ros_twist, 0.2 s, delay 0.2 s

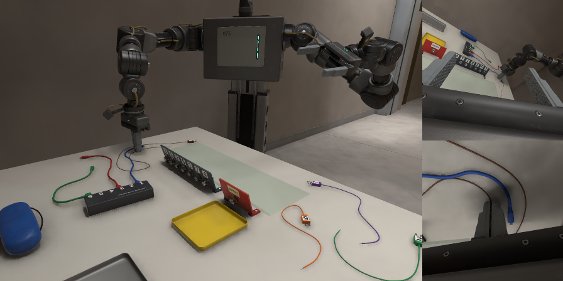R 631 -241 12, 0 0 -100, -46 -89 0, 1. L 534 303 307, 65 -76 -7, -66 -61 44, 110. Base. Camera 1401 285 363, -89 -30 -34, -32 95 0

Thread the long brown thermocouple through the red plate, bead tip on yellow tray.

right_twist: {linear: {x: -0.003, y: -0.036, z: 0.152}, angular: {x: 0.05, y: -0.17, z: 0.44}}
right_gripper: {position: 0.000}
left_twist: {linear: {x: 0.000, y: 0.000, z: 0.000}, angular: {x: 0.00, y: 0.00, z: 0.00}}
left_gripper: {position: 0.110}
cmd_vel: {linear: {x: 0.000, y: 0.000}, angular: {z: 0.00}}
